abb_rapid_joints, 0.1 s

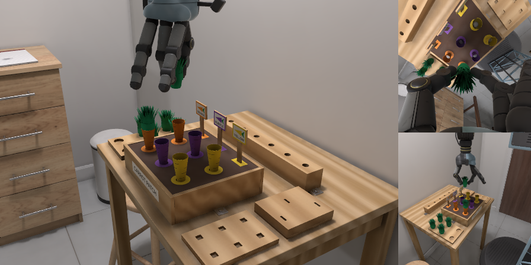R joints -60 49 -27 136 -87 -20 -104, 404 241 264, -1 0 -100, -62 -79 0, 26, tips 0 -28 176, 30 118 163, 0 21 178, -30 114 166. Torso joints 813. Camera 217 -503 472, 28 87 -42, 95 -31 0
MoveAbsJ [-59.9,48.5,-26.9,135.9,-87.4,-20.1,-103.5], vmax, fine, tool0;
g_MoveTo 26.2;
Set_thumb [0.0,-28.2,175.7];
Set_index [30.3,118.4,162.6];
Set_middle [0.0,21.3,177.9];
Set_ring [-30.3,114.0,165.9];
Set_torso [813.4];

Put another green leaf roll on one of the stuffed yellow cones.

MoveAbsJ [-55.6,52.0,-29.6,135.1,-83.4,-23.1,-112.9], vmax, fine, tool0;
g_MoveTo 11.2;
Set_thumb [0.0,-26.4,175.1];
Set_index [30.3,119.0,162.4];
Set_middle [0.0,18.5,176.6];
Set_ring [-30.3,114.3,165.6];
